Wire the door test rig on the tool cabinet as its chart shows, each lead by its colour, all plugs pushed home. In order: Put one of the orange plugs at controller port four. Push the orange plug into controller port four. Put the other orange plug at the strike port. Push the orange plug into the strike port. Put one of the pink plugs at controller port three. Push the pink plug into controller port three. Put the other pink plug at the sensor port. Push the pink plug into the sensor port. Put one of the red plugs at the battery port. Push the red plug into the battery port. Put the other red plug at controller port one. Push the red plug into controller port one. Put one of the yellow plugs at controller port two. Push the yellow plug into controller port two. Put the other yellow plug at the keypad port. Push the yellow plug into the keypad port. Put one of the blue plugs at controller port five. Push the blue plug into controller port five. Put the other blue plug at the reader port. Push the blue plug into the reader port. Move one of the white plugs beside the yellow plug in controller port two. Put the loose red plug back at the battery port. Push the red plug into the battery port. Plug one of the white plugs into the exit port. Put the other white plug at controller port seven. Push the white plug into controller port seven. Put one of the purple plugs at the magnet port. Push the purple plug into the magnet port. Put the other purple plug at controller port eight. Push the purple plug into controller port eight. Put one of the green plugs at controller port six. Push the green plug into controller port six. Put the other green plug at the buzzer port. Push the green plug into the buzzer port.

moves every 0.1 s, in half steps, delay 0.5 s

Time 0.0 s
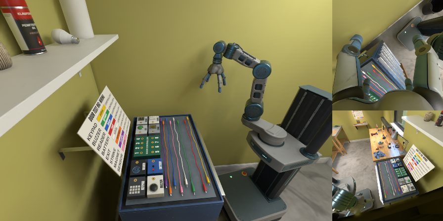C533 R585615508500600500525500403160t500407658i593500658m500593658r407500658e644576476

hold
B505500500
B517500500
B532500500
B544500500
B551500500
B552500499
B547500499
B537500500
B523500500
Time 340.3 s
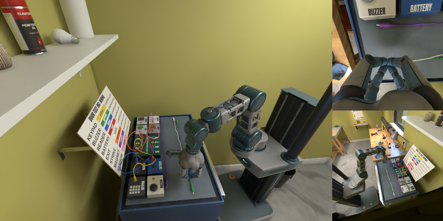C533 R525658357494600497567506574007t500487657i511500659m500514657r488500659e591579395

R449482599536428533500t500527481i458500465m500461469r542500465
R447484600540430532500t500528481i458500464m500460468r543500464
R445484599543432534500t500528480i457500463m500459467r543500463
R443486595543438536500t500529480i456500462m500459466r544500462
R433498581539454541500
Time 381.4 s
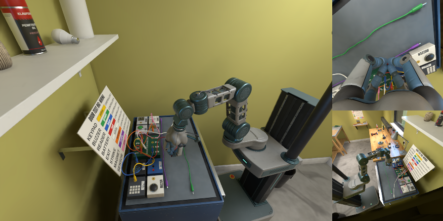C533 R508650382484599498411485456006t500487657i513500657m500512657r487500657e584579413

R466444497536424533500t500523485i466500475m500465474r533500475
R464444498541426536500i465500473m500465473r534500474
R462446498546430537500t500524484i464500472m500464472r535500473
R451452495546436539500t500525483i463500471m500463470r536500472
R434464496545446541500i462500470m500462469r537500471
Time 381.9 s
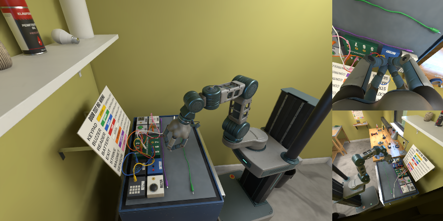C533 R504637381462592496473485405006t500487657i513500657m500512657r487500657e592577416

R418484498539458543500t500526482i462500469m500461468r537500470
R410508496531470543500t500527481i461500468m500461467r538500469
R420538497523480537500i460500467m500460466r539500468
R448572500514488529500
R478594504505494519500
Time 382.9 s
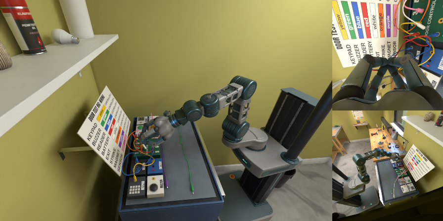C533 R472627379416554493543559432006t500488657i513500657m500512657r487500657e589577415

R519540503
R513526501
R508514500
hold
hold
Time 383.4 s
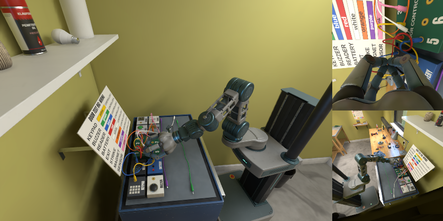C533 R476649380413548492540562432006t500488657i513500657m500512657r487500657e586578413

hold
hold
hold
R502506501
R504514501
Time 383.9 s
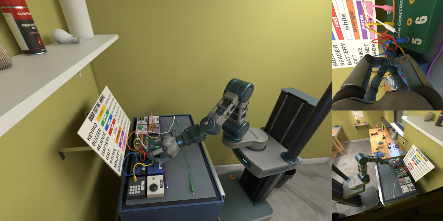C533 R479655381413549492540561432006t500488657i513500657m500512657r487500657e585579411

R506520500
R506520500
R507516502
R509510502
R515504500
R519502501
R523500502
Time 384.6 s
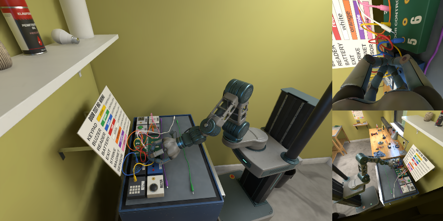C533 R480658381413549492540561432006t500488657i513500657m500512657r487500657e584579410

R523500502
R519500501502500499500
R513500503
R507496502
R500494500
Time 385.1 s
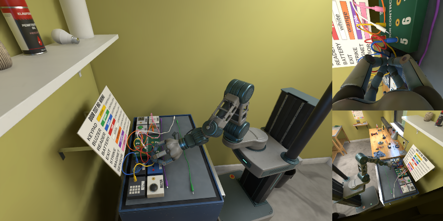C533 R484660381413548492540561432006t500488657i513500657m500512657r487500657e585579409

R489494499
R481494499
R475494499
R473494499
R479498500
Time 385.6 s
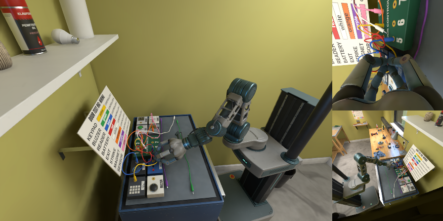C533 R488659382413549492541562433006t500488657i513500657m500512657r487500657e588578410

R487500499
R494500500
hold
hold
hold
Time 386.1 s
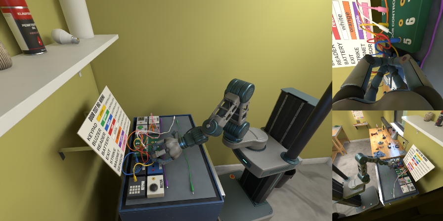C533 R482658381413549493541562433006t500488657i513500657m500512657r487500657e585579410

R504504501
R506510500498500501500
R508512498
R506512498
R506510500
R504506501
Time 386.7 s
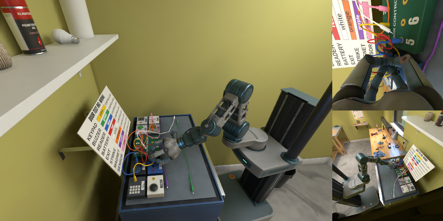C533 R481658381413549492541562433006t500488657i513500657m500512657r487500657e584579410

hold
hold
Rt500526483i501500498m500501498r526500483
Ri507500500m500507500
hold
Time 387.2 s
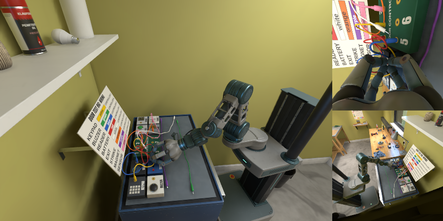C533 R482661381413548492540561432006t500488657i513500657m500512657r487500657e584579409

Ri508500501m500508500
Ri502500500m500503500
Ri499500500m500499500
hold
hold
hold
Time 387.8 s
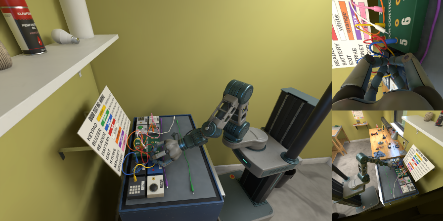C533 R483661381413548492540562432010t500488657i518500657m500517657r487500657e583579409

R504500499
R508498498501498498500
R512496499501498496500
R514496498500500494500
R514496498
R513498496499500496500
R511498503499500496500m500500501
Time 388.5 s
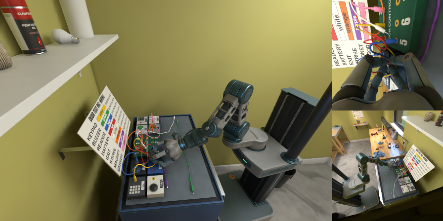C533 R483661381413548492540562432010t500488656i518500657m500517657r487500657e584579409

R507498504499500496500i500500501m500501501
hold
hold
R500500500
Rt500509495i504500500m500505500r516500490
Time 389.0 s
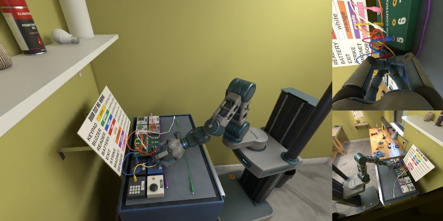C533 R487660381415552492543560433000t500499651i518500657m500517657r488500657e587578411

Rt500485507r492500500
Rt500481506
Rr491500501
Rt500489502
hold
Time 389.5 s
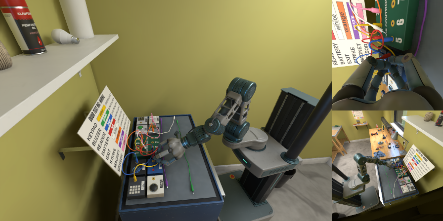C533 R487660382416553492544559433000t500499651i518500658m500517657r488500657e588578412

hold
hold
hold
hold
hold
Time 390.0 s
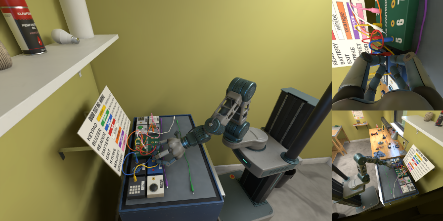C533 R487660382416553492544560433023t500479657i522500658m500522657r479500657e588578412

R502498499t500496500i504500500m500505500r496500500
R504496499m500506500
R508492498i504500500m500506501
R510490499m500505501
R513488501
R515488502m500502500
R516486506500500494500
R515484510502500485500
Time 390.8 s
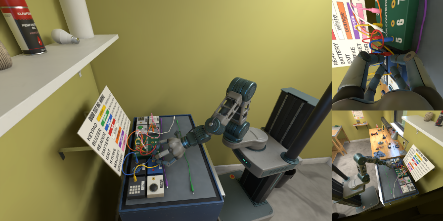C533 R488660381416553492544560433030t500475657i524500658m500525657r475500658e588578412

R509482518503500474500m500498500
R505484519503500466500
R503486518502500468500
R504490513502498477500
R502494508m500499500
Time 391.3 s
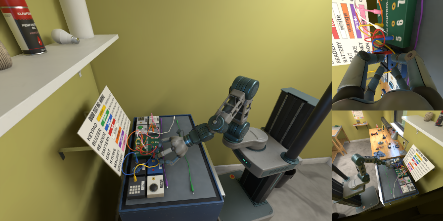C533 R491657382416554492545559433036t500474657i526500658m500529658r474500658e593577415

R499498502501500496500
hold
hold
hold
hold
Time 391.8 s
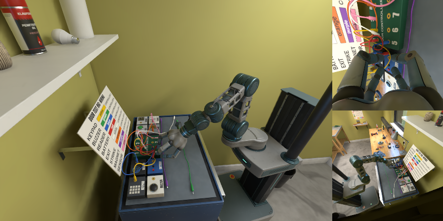C533 R494654386432573494558548434034t500474657i526500658m500527658r474500658e595576421

hold
hold
hold
hold
hold
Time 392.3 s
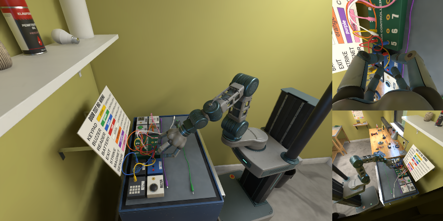C533 R493653386433574494559547435033t500474657i526500658m500526658r474500658e595576421

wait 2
R497502505499500490500t500502500i497500500m500497500r503500500
R494506508497500480500t500503499i495500498m500494498r506500498
R489512511496498470500t500512495i482500492m500482492r518500492
R485516513496496462500t500504498i493500497m500493497r507500497
R480514512496496462500t500510496i485500493m500485493r515500493
R480512510495498468500t500498502i502500502m500502502r498500502
R478508504495498476500t500505498i493500497m500493497r507500497
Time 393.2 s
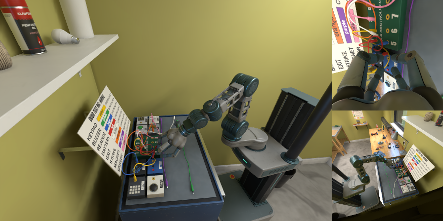C533 R493653387435576494560546434033t500474657i526500658m500526658r474500658e594576421

R477506500498498484500t500493503i510500505m500510505r489500505
R477508498499500488500t500494503
R478508496498500492500
R481510497498500494500t500497502i505500502
R482512497500500494500t500498501
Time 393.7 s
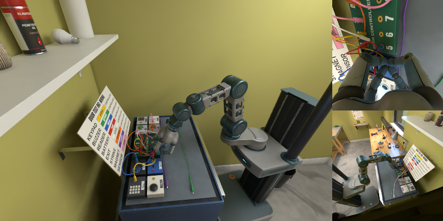C533 R490657389461592490572524435008t500485654i512500652m500512652r489500652e581579421

R484512496
R486514496
R491512496499498498500t500496502
Rt500495502
hold
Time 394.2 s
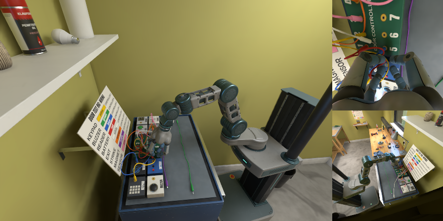C533 R485659389471595489574515435023t500479657i521500657m500521657r479500657e571583419

Rt500494503r500500501
hold
Rt500494503r500500501
Rt500494502
hold
